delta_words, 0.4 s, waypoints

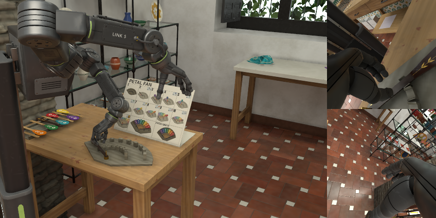R 33 340 1022, 0 100 0, 85 0 53, 81, tips 13 -10 103, 18 89 104, 3 90 105, -11 90 102, -24 88 86. L -286 731 1458, -1 100 -1, 89 2 46, 19, tips 13 -24 105, 20 -55 105, 6 -55 105, -8 -34 55, -18 -33 50. Base. Camera 1639, 1 36 93, 100 -2 0

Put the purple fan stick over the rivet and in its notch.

R right 0 L up 10 tipaway 0t500500500i500500500m500500500r500500500l499500499 B500500500
